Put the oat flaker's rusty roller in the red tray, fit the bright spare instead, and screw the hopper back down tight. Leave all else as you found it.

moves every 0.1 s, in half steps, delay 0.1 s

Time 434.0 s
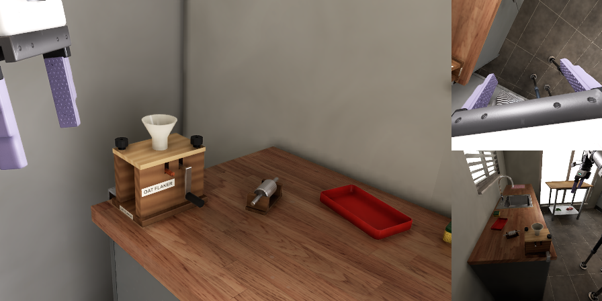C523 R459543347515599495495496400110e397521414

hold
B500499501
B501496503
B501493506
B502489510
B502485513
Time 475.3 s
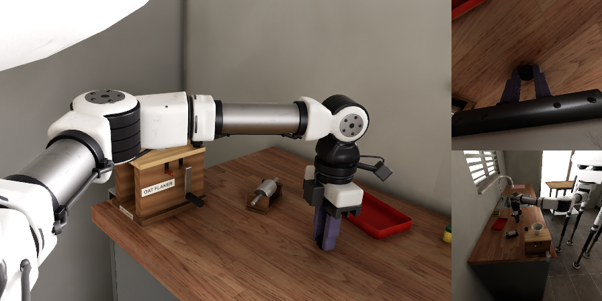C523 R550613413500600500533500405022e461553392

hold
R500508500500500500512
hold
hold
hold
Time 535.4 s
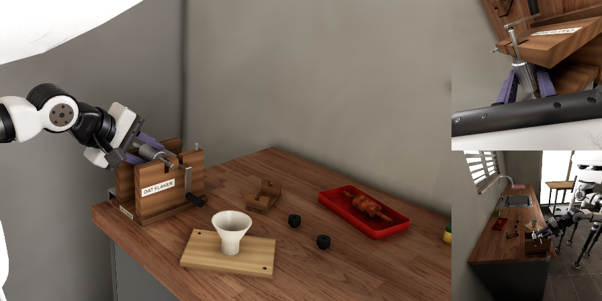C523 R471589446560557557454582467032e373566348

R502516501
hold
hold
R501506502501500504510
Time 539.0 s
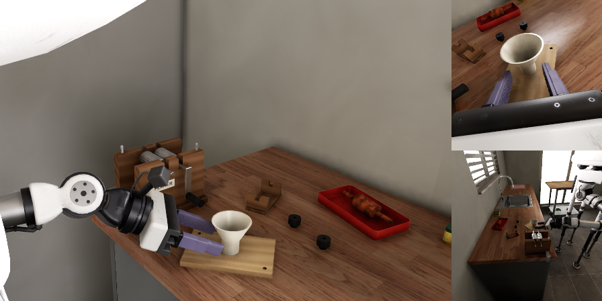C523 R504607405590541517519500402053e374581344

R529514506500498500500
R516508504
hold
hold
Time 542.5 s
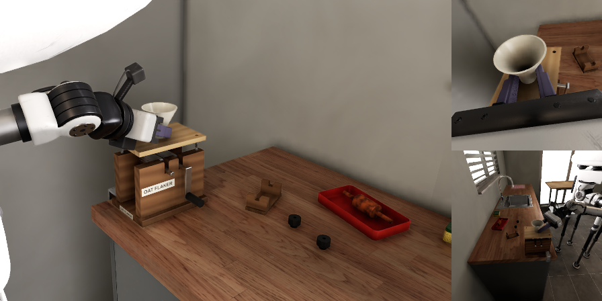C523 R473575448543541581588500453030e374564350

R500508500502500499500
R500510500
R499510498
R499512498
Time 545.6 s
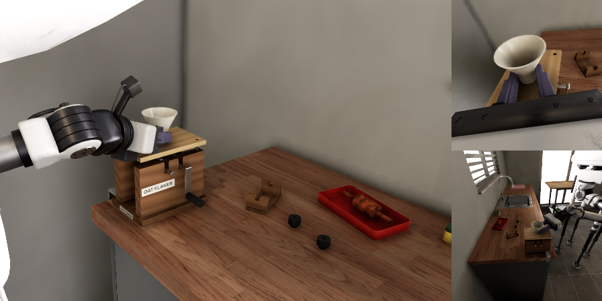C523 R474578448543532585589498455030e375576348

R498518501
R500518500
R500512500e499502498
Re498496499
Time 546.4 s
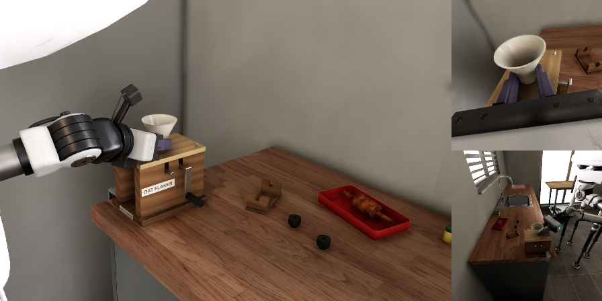C523 R474581448543532584589498455030e375577347

hold
hold
hold
hold
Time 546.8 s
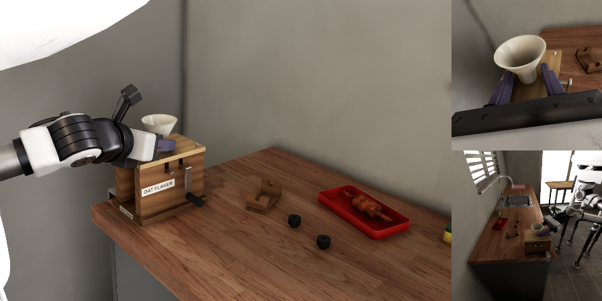C523 R474581448543532584589498455053e375577347

hold
R499498496
R493492483
R483486465
R479478444499500502500
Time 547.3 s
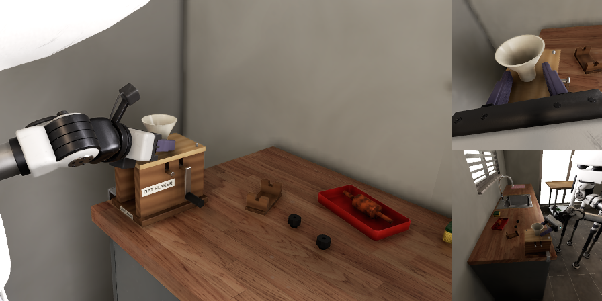C523 R473580446543532584589498455053e374577346

R485474427495502506482e469456453
R521478425484506515500
R562488429473510527500
R594502443466514533500
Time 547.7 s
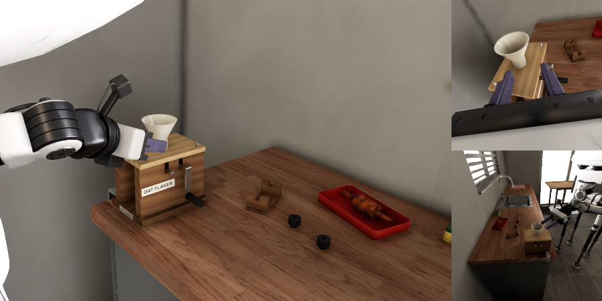C523 R473575431542542581588502453040e369568339

R602512457463516536500e572372600
R606522477463516536500
R606530491462518534500
R606538504462520532500
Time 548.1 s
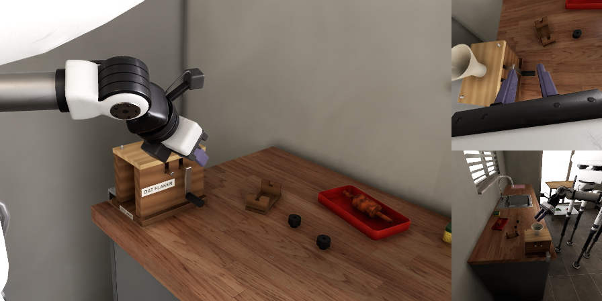C523 R494579424535570562581511442035e383543359

R603542511462520532500
R602546513462520532500
R600550514462522532500
R596552515461522530500
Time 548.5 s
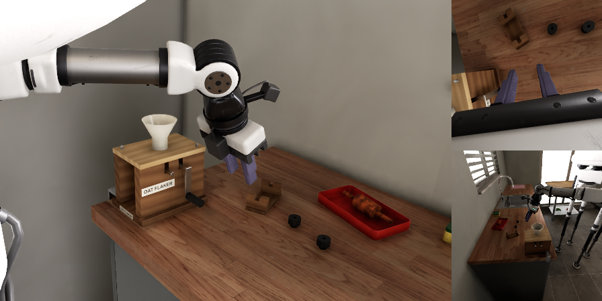C523 R515588426522591535569511428035e410535379

R593552516462522528500
R582548515468520524500
R569540515473518521500
R549528510479512515500
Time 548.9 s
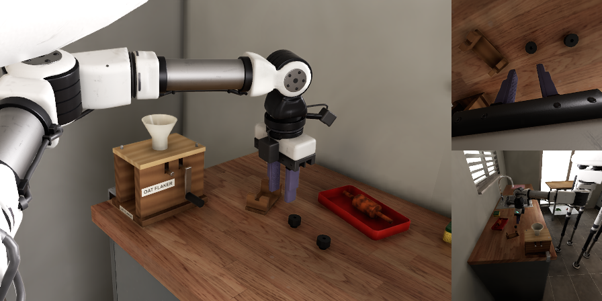C523 R533598429506599509555504417035e442540390

R531520507486508508500
R514508504
hold
R500500500500500500500
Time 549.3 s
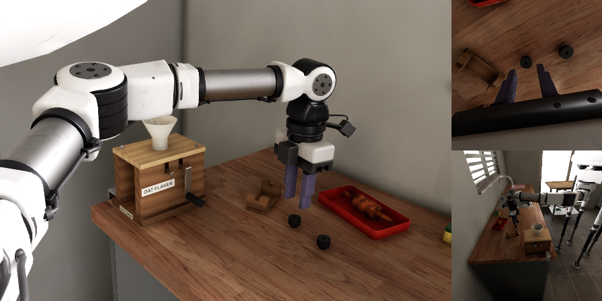C523 R539602430500600500551500414035e457544391

hold
hold
R501514502
R501530502
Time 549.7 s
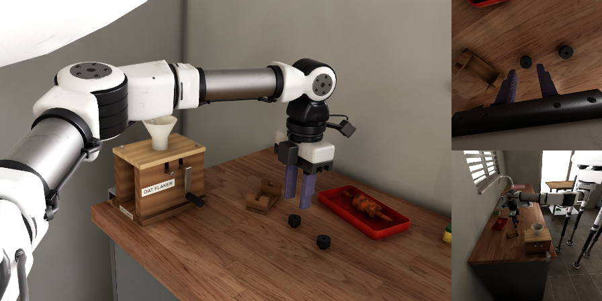C523 R539602430500600500551500414035e457544391

R501542502
R501542502
R501536502
R500528500
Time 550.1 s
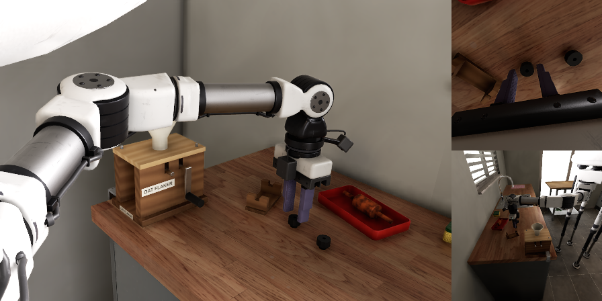C523 R539610430500600500551500414035e457548392

R500516500
hold
hold
R500500500500500500466
hold
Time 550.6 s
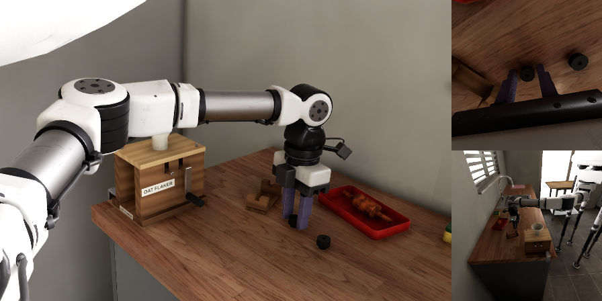C523 R539613431500600500551500414035e457550392

hold
hold
hold
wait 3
R498478501500498500500
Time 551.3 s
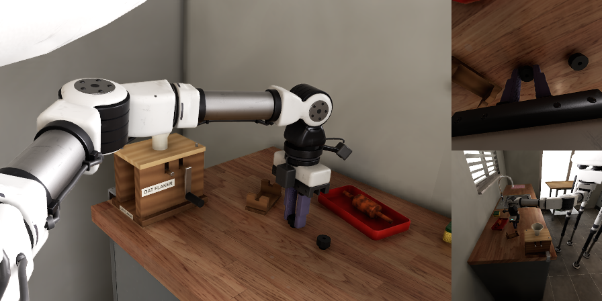C523 R539613431500600500551500414022e457550392

R494456502500488500500
R481434508500458500500
R465426515501426502500
R452426521501402502500
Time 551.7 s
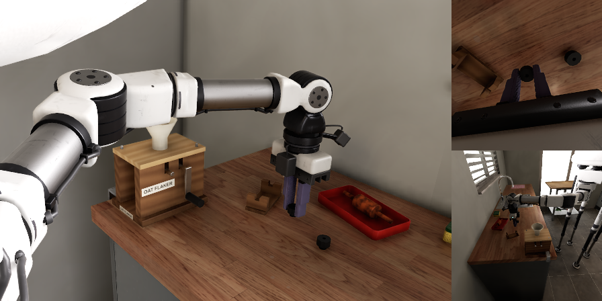C523 R537603432500600500567500426022e454543391

R448430522501390502500
R444434523500386500500
R442436522500386500500
R440440522498386501500
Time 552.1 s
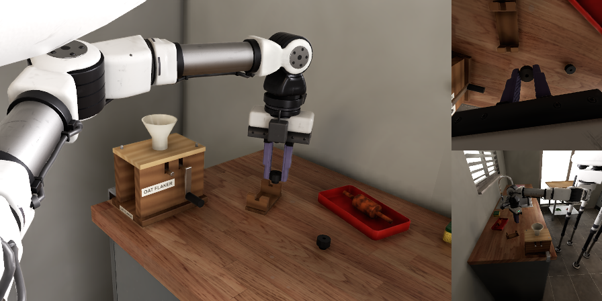C523 R527590436500600500599500485022e449536389

R437446525499386502500
R433452528499386502500
R431458527501386502500
R427468528500386500500
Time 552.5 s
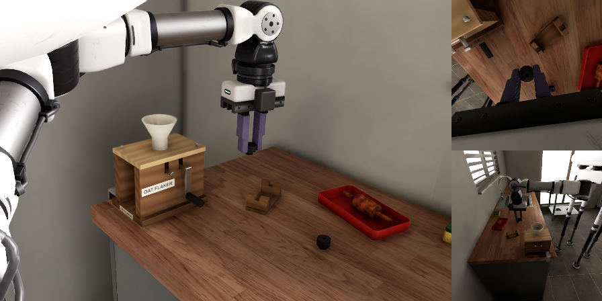C523 R514579441500600500578500562022e442527386

R426480531500386500500e463498494
R426494533498388501500e464512498
R430506531499396502500e470508497
R445510525501418502500
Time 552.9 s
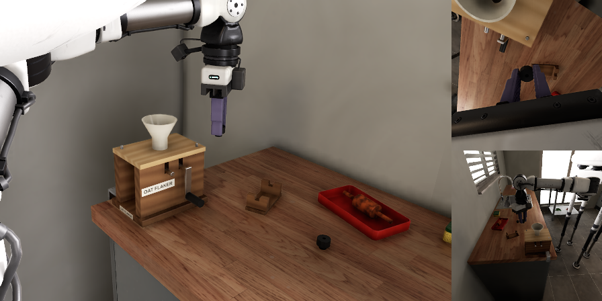C523 R499574448500600500508500600022e434525384

R461508516501442502500
R480506508500470500500
R495502504500490500500
hold
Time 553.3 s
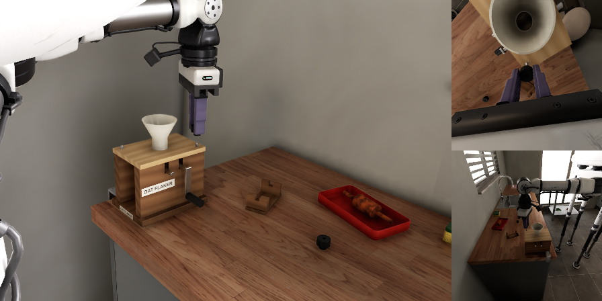C523 R490576452500600500464500593022e431525383

hold
R498510501
R498518499
R499522498
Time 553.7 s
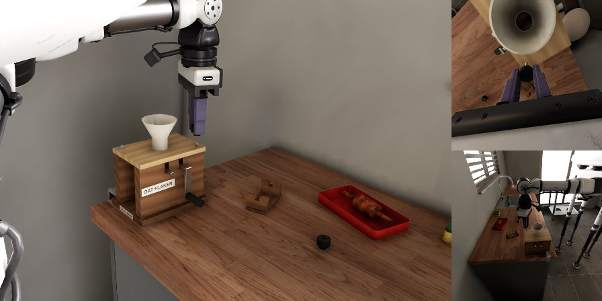C523 R490576452500600500463500593022e431525383

R500518500
R500516500
R500512500500508500500
R500508500500548500500
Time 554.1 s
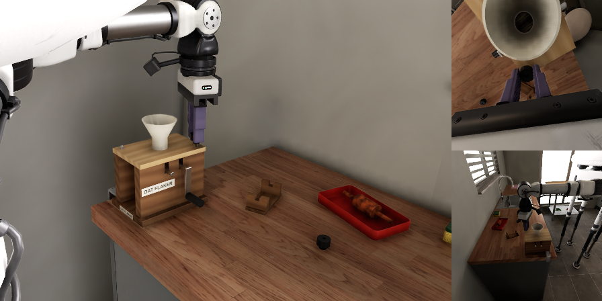C523 R490580452500600500463500593022e430527384

R498502501500594500500
R498502501499618498500
R498502501499624498500
R498502501499624498500
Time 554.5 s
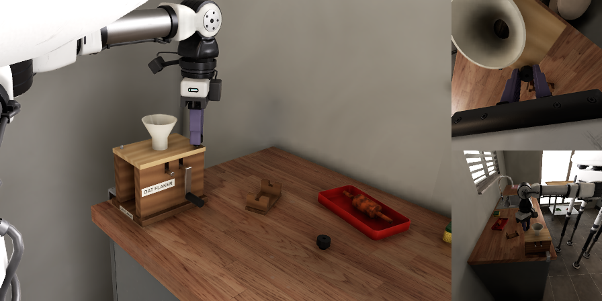C523 R490581452500600500517500598022e429529384

R498502501499624498500
R498502501499624498500
R498502499499624498500
R498502499499624498500
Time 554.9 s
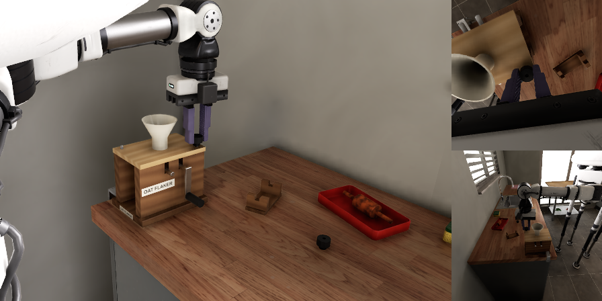C523 R490581452500600500588500548022e429533385

R498502499499624498500
R498502499498624499500
R496504499498624499500
R496504499498624499500
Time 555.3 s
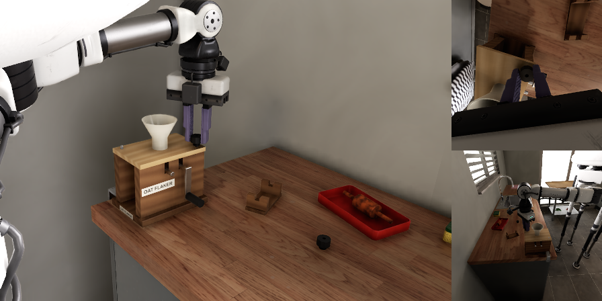C523 R490581452499600501593501462022e428535386

R496504499498624499500
R496504499498624499500
R496504499498624499500
R496504499498624499500
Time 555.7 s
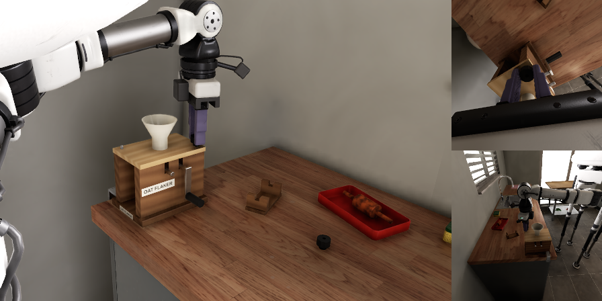C523 R490581452500600501528501404022e428538387

R494504500498624499500
R494504500498624499500
R494504502498624499500
R494504502498622499500
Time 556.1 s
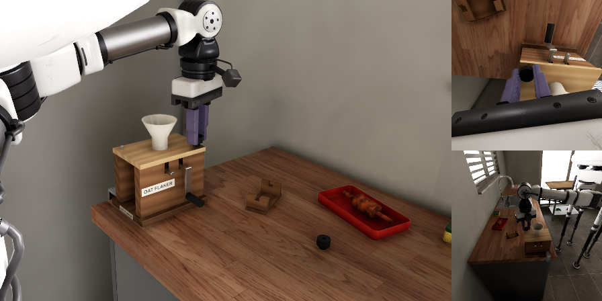C523 R490581451500600501443501418022e428540387

R494504502498622499500
R494504502498624501500
R496504501498618501500
R496504501498590501500
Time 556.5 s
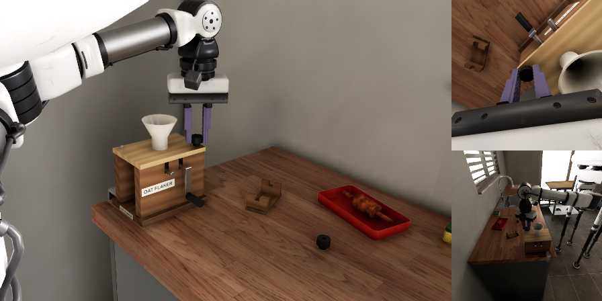C523 R490581451500600501400500492022e428541388

R496504501498556501500
R496504501498526501500
hold
R496504501498502501500
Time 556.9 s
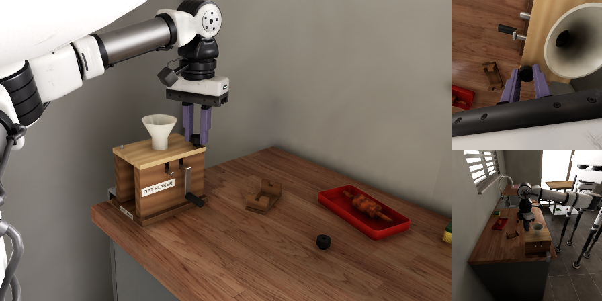C523 R490581451500600501407500538022e428542388

hold
hold
R496504501498498501512
hold
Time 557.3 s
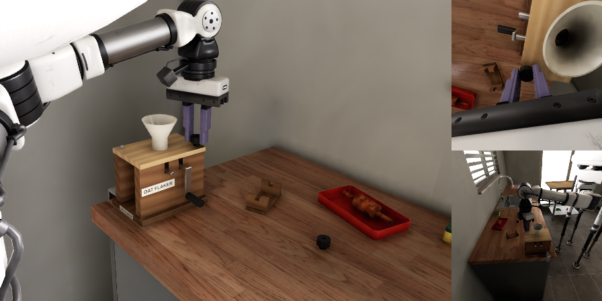C523 R490581451500600501408500539022e428542388

hold
hold
R500500500500492500500
R502498499500450500500
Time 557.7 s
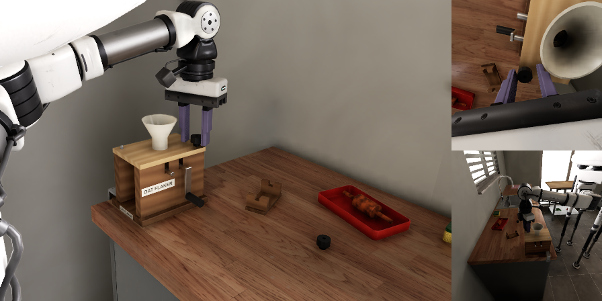C523 R490582452500600500408500538034e428542388

R500498500500404500500
R500500500500382500500
R500500500498378501500
R500500500498376501500
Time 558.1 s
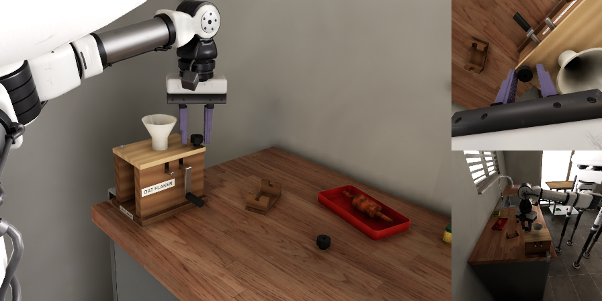C523 R490582452500600500404500473034e428541387

R500498500501376502500
R500498500501376502500
R500500500500376500500
R500500500500376500500
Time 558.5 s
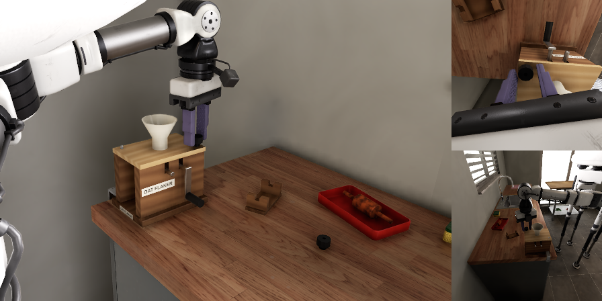C523 R490581452500600500461500408034e428539387

R500500500498376501500
R502498499498376501500e502496499
R502500499501376502500
R500500500501376502500
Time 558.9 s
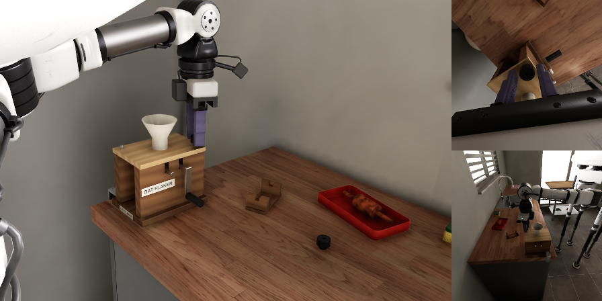C523 R490581452500600500547500412034e428538387

R500500500500376500500
R500500500500376500500
R500500500500376500500
R500498500499376502500
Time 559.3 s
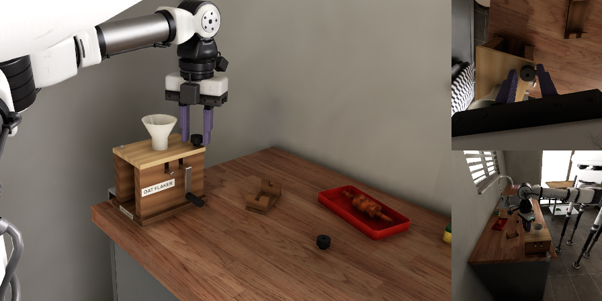C523 R490581452500600500598500482034e428535386

R500498500499376502500
R501498502500376500500
R500500500500376500500
R500500500500376500500
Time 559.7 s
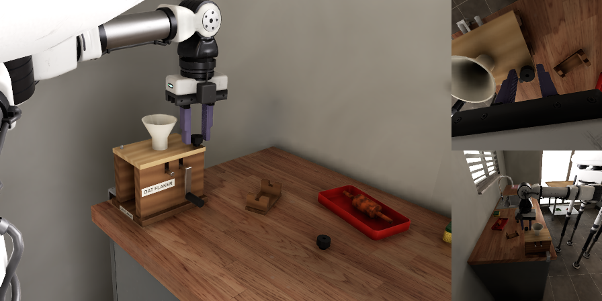C523 R490581452500600500576500565034e428532385

R502500499499376502500
R500498500499376502500
R500500500500382500500
R498500501500412500500
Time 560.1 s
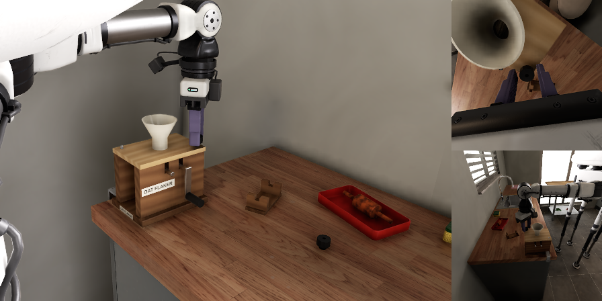C523 R490581452500600500497500600034e429529384

R500500500500446500466
R500500500500474500500
R502500499500490500500
hold
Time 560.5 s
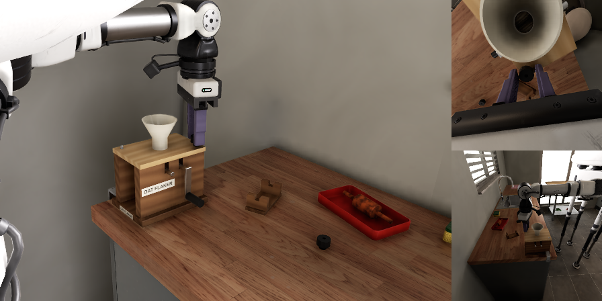C523 R490581452500600500462500593023e429527384

hold
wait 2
R501500502500550500500
R500500500500600500500
R500500500500622500500
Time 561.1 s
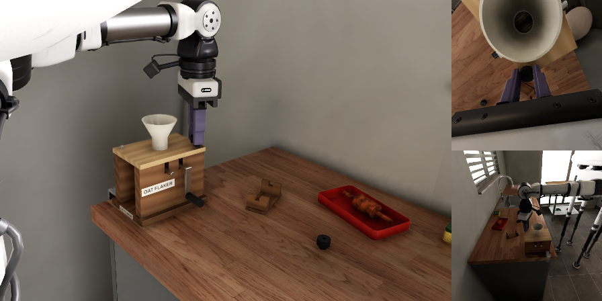C523 R490581452500600500473500596022e429527384

R500500500499624498500
R500500500501624498500
R500500500501624498500
R499500498499624498500
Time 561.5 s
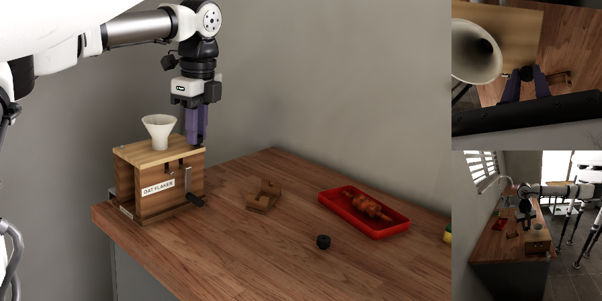C523 R490581452500600500558500582022e429531385

R499500498499624498500
R498500499499624498500
R498500499499624496500
R498500499499624496500
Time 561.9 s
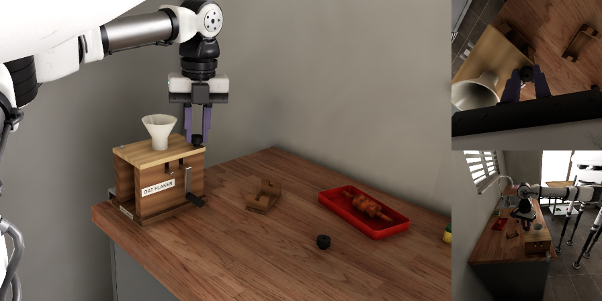C523 R490581452499600500600501506022e429534386

R497500497499624496500
R495500497497624497500
R495500497497624497500
R496500499497624497500
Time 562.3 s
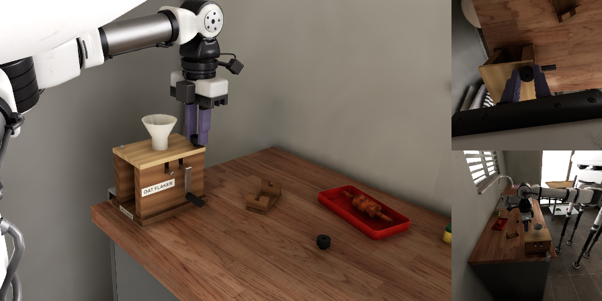C523 R491581452499600501567501426022e428536386

R496500499498624499500
R494498500498624499500
R494498500498622499500
R494498500498622499500
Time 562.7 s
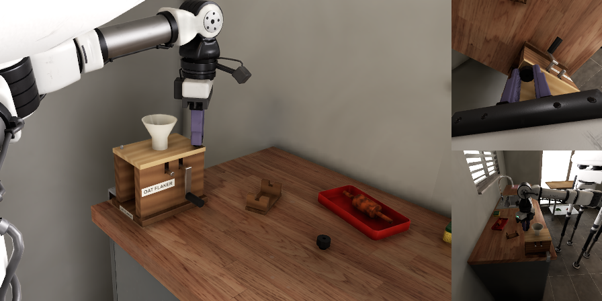C523 R491581452500600501484501401022e428538387

R494498502498624499500
R494498502498624499500
R494498502498624501500
R494498502498622501500
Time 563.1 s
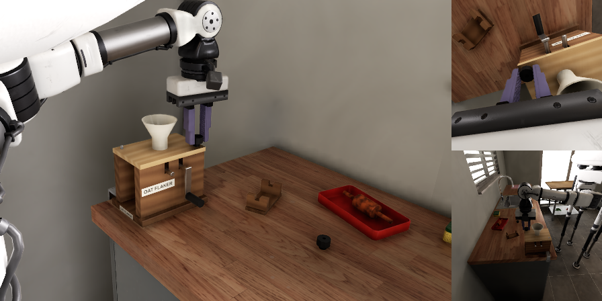C523 R491581451500600501413501450022e427540387

R494498502498616501500
R495498504498588501500
R495498504498554501512
R497498503498526501500
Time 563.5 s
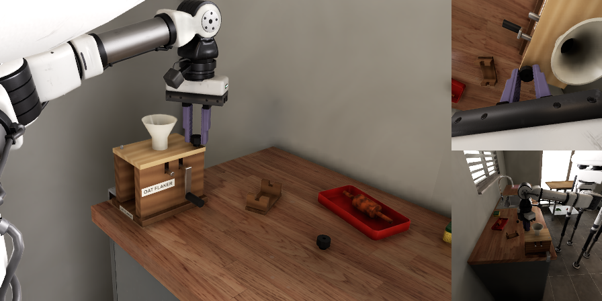C523 R490581451500600501404500527022e427542388

R497498503498510501500
hold
hold
hold
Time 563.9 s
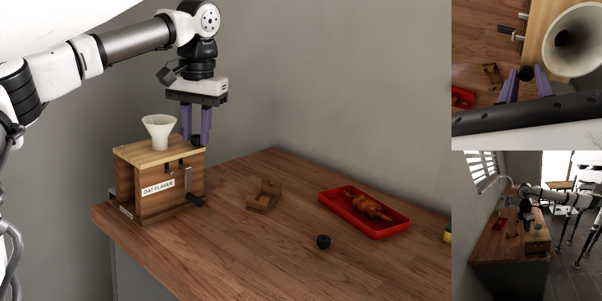C523 R490581452500600501408500539034e428542388

hold
hold
hold
R500500500500450500500
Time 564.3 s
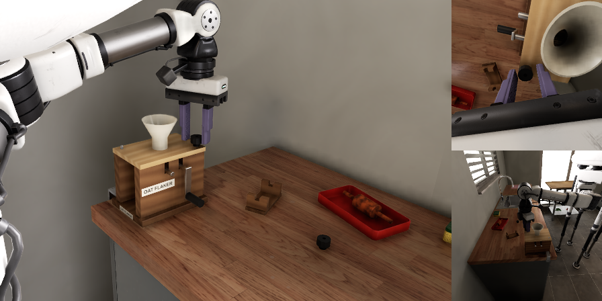C523 R490581452500600500408500538034e428542388

R500500500501402502500
R499500498501378502500
R500500500500376500500
R500500500500376500500
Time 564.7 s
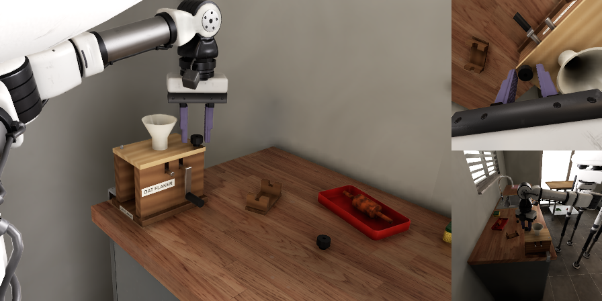C523 R490581452500600500404500472034e428541388

R500500500498376501500e499500498
R500500500498376501500
R500500500500376500500
R500500500501376502500
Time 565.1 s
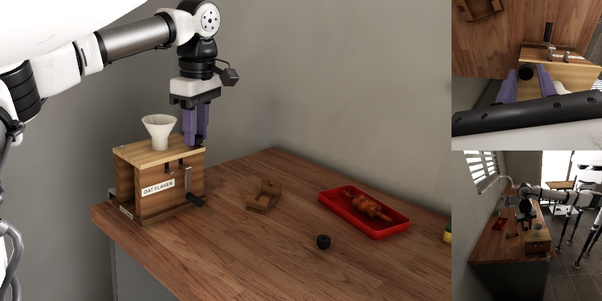C523 R490581452500600500461500408034e428540387

R500500500499376502500
R500500500500376500500
R500500500500376500500
R500500500500376500500
